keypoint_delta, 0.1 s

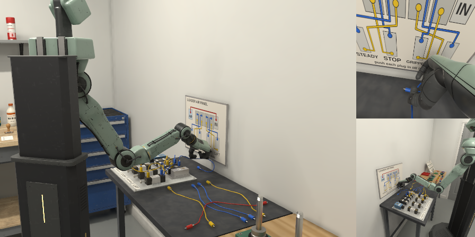R 114 584 1847, -9 89 44, 96 -4 27, 13, tips 23 34 129, 23 79 131, 7 52 89, -14 49 80. Base. Camera 651, 0 19 98, 100 0 0

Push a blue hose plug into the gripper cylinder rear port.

R502532500507495510499498501t499501499i500500500m500501501r500500500 B500500500
